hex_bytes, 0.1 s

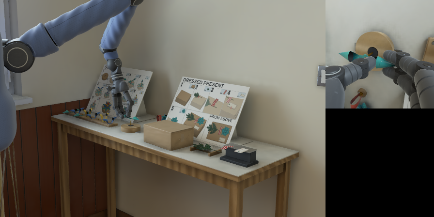R -185 567 2387, 23 94 -25, -67 34 66, 11, tips 0 -18 176, 15 15 178, -15 16 178. Base. Camera 645, 0 22 98, 100 -1 0

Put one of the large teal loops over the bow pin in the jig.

7F9814835800800800F02800800800800800800800800800800800800
